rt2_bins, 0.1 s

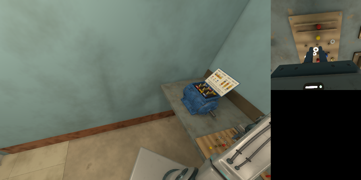R 454 -322 45, 0 1 -100, -80 -60 0, 17. Base. Camera -3 180 749, 64 26 -73, 38 -92 0

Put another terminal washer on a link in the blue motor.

0 135 135 143 128 128 128 255 128 128 128
